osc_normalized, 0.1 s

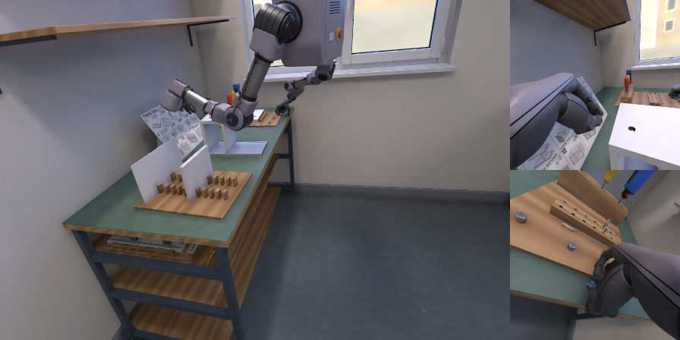R 434 -596 806, 1 0 -100, 100 0 1, 11, tips 16 27 109, 22 63 107, 5 44 74, -11 40 66, -27 38 59. L 584 97 1057, -2 -66 -75, -76 50 -42, 0, tips 14 -38 123, 20 -48 125, 5 -50 124, -11 -51 122, -37 -88 109. Base. Camera -412 1111 1417, 49 -73 -47, -86 -50 -11

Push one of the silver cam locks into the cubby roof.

[0.000, 0.000, 0.000, 0.000, 0.000, 0.000, 0.84, 0.000, 0.025, 0.000, 0.000, -0.025, -0.005, 0.000, 0.000, 0.000, 0.000, 0.000, 0.000, 0.000, 0.000, 0.000, 0.000, 0.000, 0.000, 0.000, 0.000, 0.000, 1.00, 0.000, 0.000, 0.000, 0.000, 0.000, 0.000, 0.000, 0.000, 0.000, 0.000, 0.000, 0.000, 0.000, 0.000, 0.000, 0.000, 0.000, 0.000]
